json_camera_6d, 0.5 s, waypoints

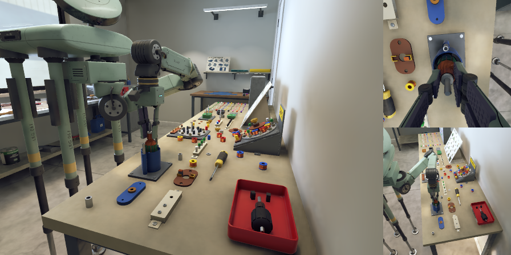R -134 16 679, -1 96 26, -92 -11 38, 21. Base. Camera 331, 1 -96 -26
{"arm": {"position": [-0.134, 0.016, 0.679], "rotation": [-0.392, 0.237, -0.889, -0.920, -0.112, 0.376], "gripper": 0.021}, "base": [0.000, 0.000, 0.000]}

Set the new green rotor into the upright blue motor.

{"arm": {"position": [-0.135, 0.042, 0.687], "rotation": [-0.392, 0.237, -0.889, -0.920, -0.112, 0.376], "gripper": 0.012}, "base": [0.000, 0.000, 0.000]}
